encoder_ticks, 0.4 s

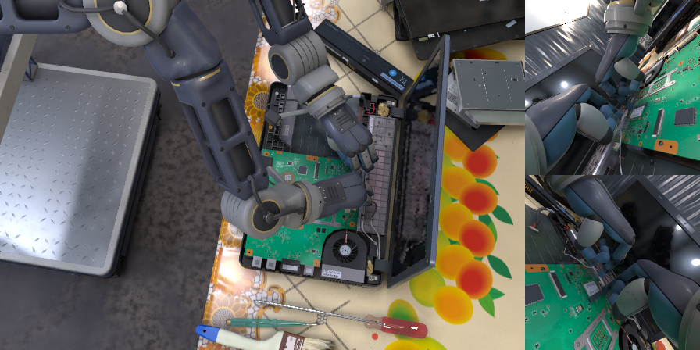R joints -11 80 -41 81 -39 -64 51, 872 -176 29, 37 18 -91, 83 39 41, 0, tips 17 37 67, 15 38 104, 5 37 62, -8 34 56. L joints 14 91 51 71 -61 -21 -12, 872 -143 39, 41 -44 -80, -54 59 -60, 0, tips 18 -37 68, 14 -40 105, 5 -37 62, -9 -34 56. Torso joints 549. Camera 790 -483 936, -8 33 -94, 99 16 -2
1918,2956,1584,2975,1600,1324,2628,0,17,37,67,15,38,104,5,37,62,-8,34,56,2206,3079,2625,2852,1350,1804,1909,0,18,-37,68,14,-40,105,5,-37,62,-9,-34,56,549

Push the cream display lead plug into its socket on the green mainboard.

1918,2956,1584,2975,1600,1324,2628,0,17,37,67,15,40,104,5,36,63,-9,34,56,2202,3092,2627,2836,1331,1806,1921,0,18,-37,68,14,-40,105,5,-37,62,-9,-34,56,549
